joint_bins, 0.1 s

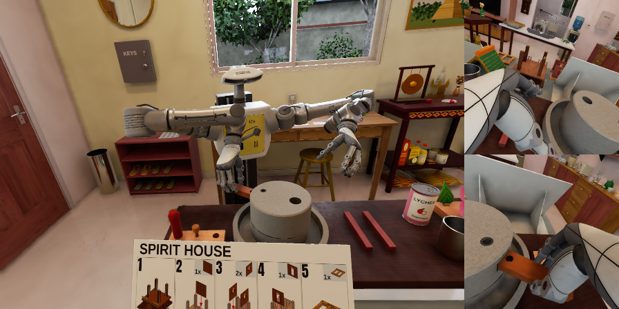R joints 99 57 -73 120 -109 102 -48, 541 -128 155, 20 17 -96, 69 -72 2, 27, tips 15 27 134, 25 69 136, 6 70 135, -11 70 131. L joints 63 93 -58 138 55 -34 115, 580 197 215, 15 -76 -63, -98 -19 0, 104, tips 9 11 133, 25 -111 135, 6 -112 135, -11 -113 131. Torso joints 638. Base. Camera 1190 -239 570, -90 14 -41, 18 98 -7

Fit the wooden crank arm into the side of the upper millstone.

128 125 128 123 127 128 127 29 128 128 128 128 128 128 128 128 128 128 128 128 128 128 128 128 128 128 128 255 128 128 128 128 128 128 128 128 128 128 128 128 128 128 128 128
